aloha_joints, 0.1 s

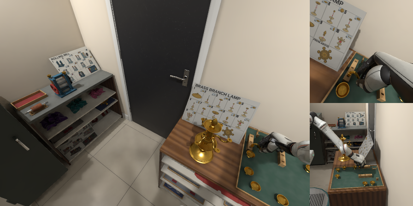R joints 21 37 101 66 25 -87, 716 -124 842, 3 20 -98, 100 -2 3, 3, tips 21 54 176, 34 78 178, 8 79 178, -14 58 82, -31 59 75. Torso joints 517. Base. Camera 13 200 1591, 63 40 -67, 53 -85 0
[0.359, 0.640, 1.765, 1.154, 0.444, -1.517, 0.02, 0.021, 0.054, 0.176, 0.034, 0.078, 0.178, 0.008, 0.079, 0.178, -0.014, 0.058, 0.082, -0.031, 0.059, 0.075, 0.517, 0.000, 0.000, 0.000]

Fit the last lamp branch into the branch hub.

[0.345, 0.561, 1.807, 1.079, 0.403, -1.356, 0.00, 0.024, 0.071, 0.170, 0.032, 0.069, 0.175, 0.008, 0.071, 0.174, -0.014, 0.060, 0.080, -0.030, 0.059, 0.073, 0.517, 0.000, 0.000, 0.000]
